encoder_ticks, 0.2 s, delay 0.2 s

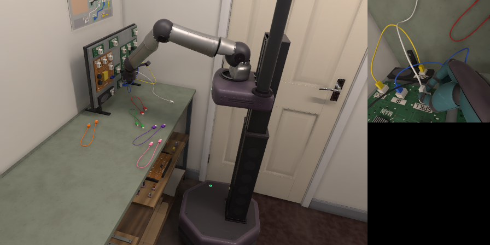R joints -9 76 -35 70 140 -22 99, 684 -293 1015, 49 -87 -3, -10 -2 -99, 0, tips 21 36 125, 16 56 126, 6 45 62, -10 43 56, -22 42 50. Torso joints 865. Base. Camera 144 1252 1667, 9 -84 -53, -99 -15 7
1946,2913,1649,2840,3642,1803,3176,0,21,36,125,16,56,126,6,45,62,-10,43,56,-22,42,50,865,0,0,2048

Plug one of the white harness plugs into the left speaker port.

1968,2909,1677,2811,3640,1777,3133,0,19,64,112,22,26,112,6,45,62,-10,43,56,-22,42,50,865,0,0,2048
